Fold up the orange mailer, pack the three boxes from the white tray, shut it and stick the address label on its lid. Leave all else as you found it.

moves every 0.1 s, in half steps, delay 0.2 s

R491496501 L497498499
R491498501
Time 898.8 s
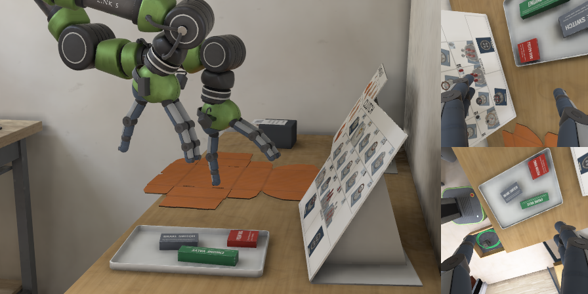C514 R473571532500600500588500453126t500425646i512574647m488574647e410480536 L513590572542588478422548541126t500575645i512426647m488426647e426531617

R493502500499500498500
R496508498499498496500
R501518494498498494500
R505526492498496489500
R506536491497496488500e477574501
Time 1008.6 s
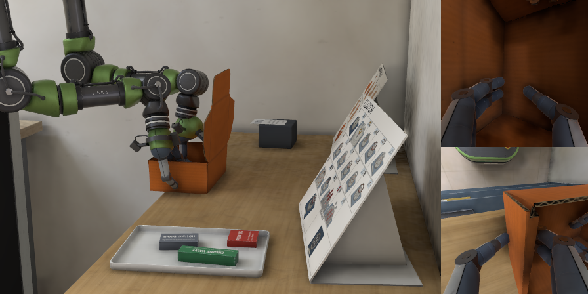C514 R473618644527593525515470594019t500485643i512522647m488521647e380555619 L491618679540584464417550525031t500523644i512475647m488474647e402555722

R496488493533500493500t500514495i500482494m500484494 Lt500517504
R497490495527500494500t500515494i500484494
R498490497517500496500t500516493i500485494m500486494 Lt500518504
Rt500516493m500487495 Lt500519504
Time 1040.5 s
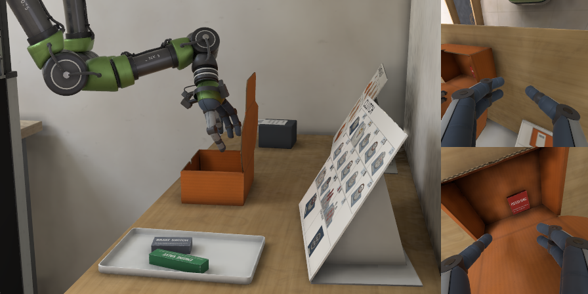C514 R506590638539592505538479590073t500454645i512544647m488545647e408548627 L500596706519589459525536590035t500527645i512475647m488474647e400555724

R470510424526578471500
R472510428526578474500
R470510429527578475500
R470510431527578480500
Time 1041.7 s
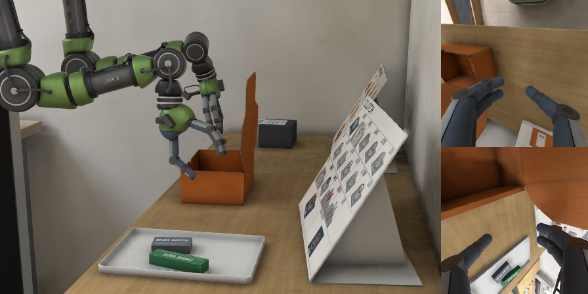C514 R492595601556575465569434470073t500454645i512544647m488545647e387554616 L500596706519589459525536590035t500527645i512475647m488474647e400555724

R475508443531580485500
R476508444531578485500
R476510444531578485500
R478508445532578487500
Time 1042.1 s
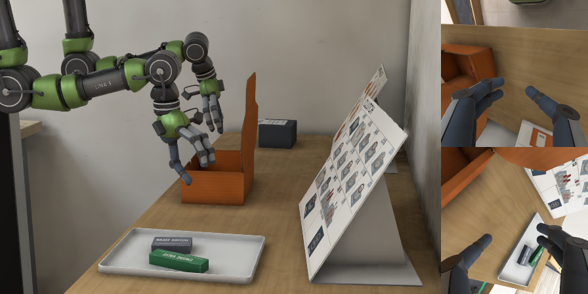C514 R488597592546577456545437436073t500454645i512544647m488545647e385554615 L500596706519589459525536590035t500527645i512475647m488474647e400555724

R480508446532580487500
R481506445532580487500
R481506445530578488500
R483504444530578488500
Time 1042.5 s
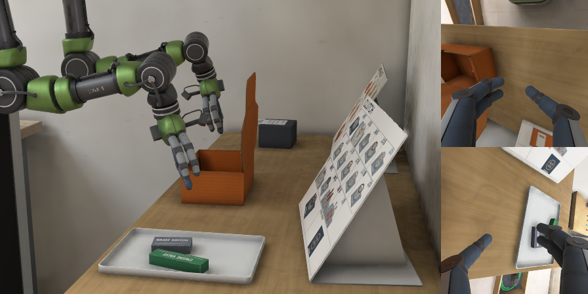C514 R484599581529583453500451413073t500454645i512544647m488545647e384554613 L500596706519589459525536590035t500527645i512475647m488474647e400555724

R486504445532578487500
R487504444532578487500
R489502443532578487500
R490502440532578487500
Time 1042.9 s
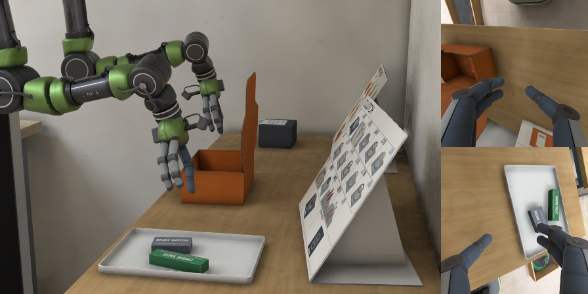C514 R481600573517589458462466414073t500454645i512544647m488545647e385554612 L500596706519589459525536590035t500527645i512475647m488474647e400555724

R491502439532580487500
R491500439532580487500
R490500437533578488500
R492500436533578488500
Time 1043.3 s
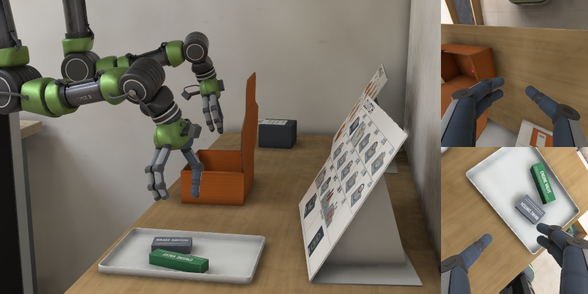C514 R480601562506596472421487440073t500454645i512544647m488545647e387554608 L500596705519589459525536590035t500527645i512475647m488474647e400555724

R492498433531578489500
R491500432531578489500
R492498433530574490500
R494498451522554493500
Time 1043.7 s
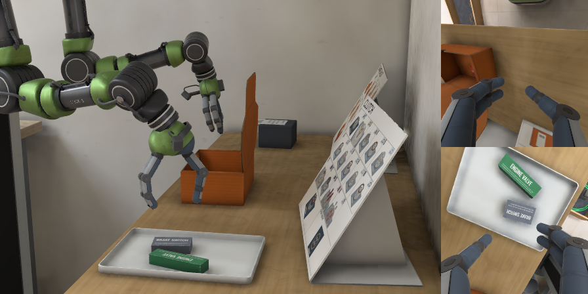C514 R479601552503599489402501479073t500454645i512544647m488545647e390553604 L500596705519589459525536590035t500527645i512475647m488474647e400555724

hold
R497498492503510498500
hold
hold
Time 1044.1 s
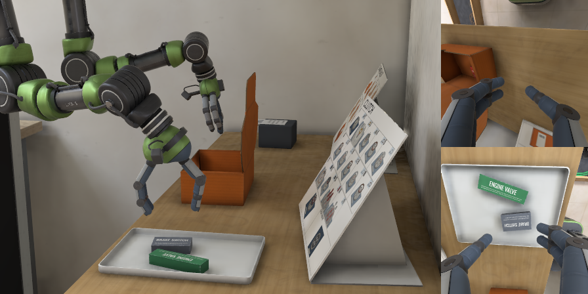C514 R478601544505600500400505508073t500454645i512544647m488545647e391552601 L500596705519589459525536590035t500527645i512475647m488474647e400555724

hold
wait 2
R499498503
hold
R498498504
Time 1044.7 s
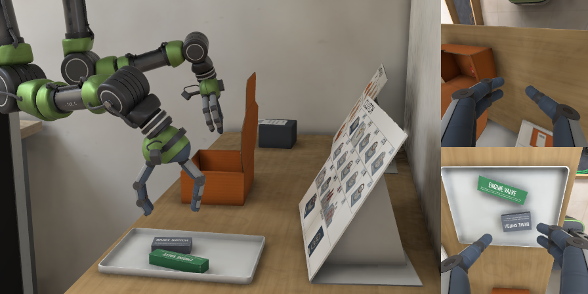C514 R478601544506600500401506509073t500454645i512544647m488545647e391552601 L500596705519589459525536590035t500527645i512475647m488474647e400555724

hold
hold
hold
R498526501500498500500t500496500i500504500m500504500
R497554502500496500500t500491500i500510500m500510500
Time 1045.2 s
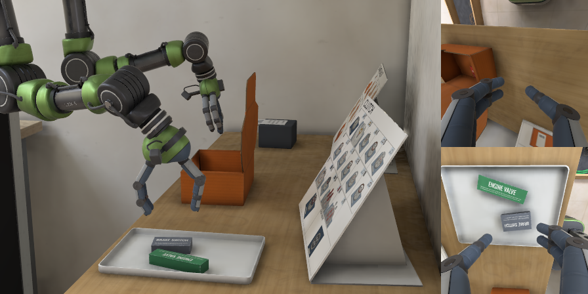C514 R478601545506600500401506509073t500454645i512544647m488545647e391552601 L500596705519589459525536590035t500527645i512475647m488474647e400555724

R495574503500496500500m500509500
R497576502500496500500
R498570501
R498562501
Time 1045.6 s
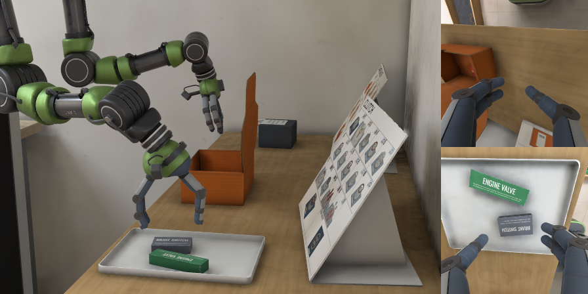C514 R478611545505600500400505507090t500446645i512553647m488553647e391552601 L500596705519589459525536590035t500527645i512475647m488474647e400555724

R498544501
hold
hold
hold
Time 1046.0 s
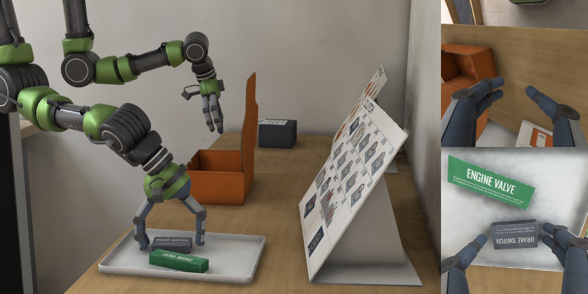C514 R478620545505600500400505506092t500445645i512554647m488554647e391552601 L500596705519589459525536590035t500527645i512475647m488474647e400555724

hold
Rt500506500i500495500m500496500
hold
Rt500506500m500495500
Rt500506500i500495500m500495500
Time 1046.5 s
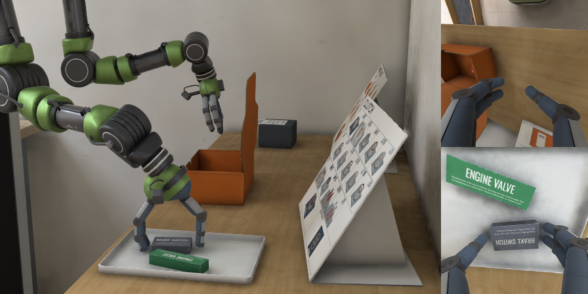C514 R478620545505600500400505506088t500448645i512553647m488553647e392552601 L500596705519589459525536590035t500527645i512475647m488474647e400555724

Rt500506500i500495500m500495500
Rt500506500i500495500m500495500
Rt500505500i500494500m500495500
Rt500505500m500494500
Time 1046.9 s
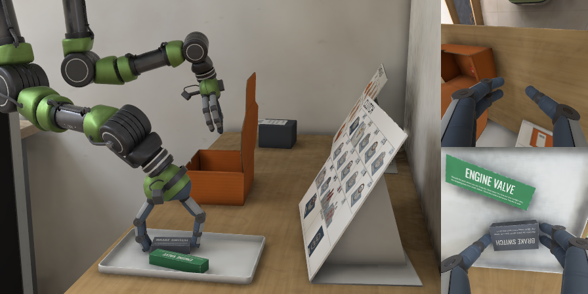C514 R478620545505600500400505506077t500455645i512549646m488549646e392552601 L500596705519589459525536590035t500527645i512475647m488474647e400555724

Rt500501500i500494500
Rt500503500i500498500m500498500
Rt500506499i500495500m500496500
Rt500511499i500493500m500493500
Rt500510499
Rt500510499i500491500m500491500
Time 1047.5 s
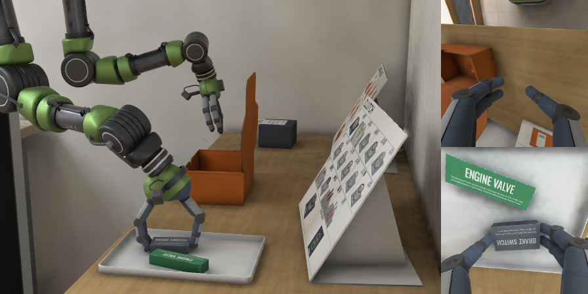C514 R478620545505600500400505506071t500458645i512546646m488547646e391552601 L500596705519589459525536590035t500527645i512475647m488474647e400555724

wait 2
R498492501
R498482501
R498464501
R499452510500498500500
R507446551501484502500
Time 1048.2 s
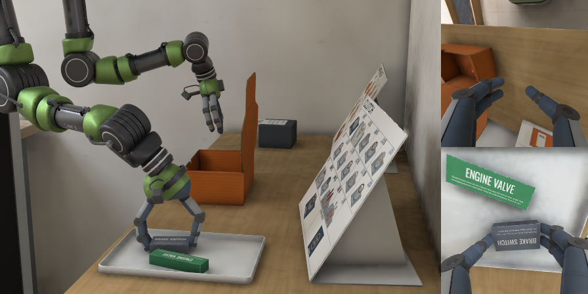C514 R478619545505600500400505506070t500459645i512546646m488546646e391552601 L500596705519589459525536590035t500527645i512475647m488474647e400555724

R515448600505470504500
R521450639506456506500
R522452655506450506500
R522452659507444503500 L498500501500502500500
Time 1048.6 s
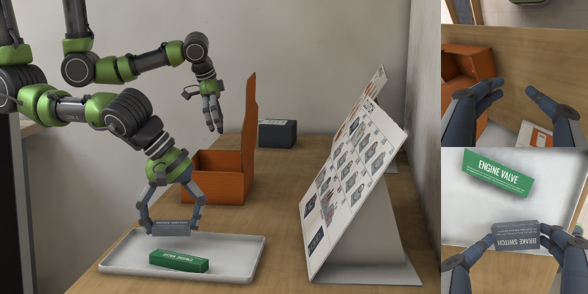C514 R479611551504600501400504499070t500459645i512546646m488546646e390553603 L500596705519589459525536590035t500527645i512475647m488474647e400555724

R522452659507442503500
R520454659508440502500
R520454659509440499500
R520456659508438497500 L498498501
